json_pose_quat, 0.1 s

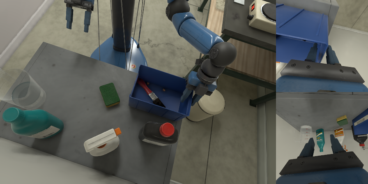R 440 -97 1072, 80 -1 -60, -3 100 -6, 54. L 634 385 989, 38 -10 -92, 17 98 -4, 33. Camera 871 139 1564, -38 6 -92, -13 99 12
{"right": {"position": [0.440, -0.097, 1.072], "rotation": [0.445, -0.025, 0.895, -0.020], "gripper": 0.054}, "left": {"position": [0.634, 0.385, 0.989], "rotation": [0.199, 0.080, 0.976, -0.036], "gripper": 0.033}}

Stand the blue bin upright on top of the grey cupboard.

{"right": {"position": [0.440, -0.096, 1.072]}, "left": {"position": [0.633, 0.384, 0.989], "rotation": [0.201, 0.079, 0.976, -0.039], "gripper": 0.034}}
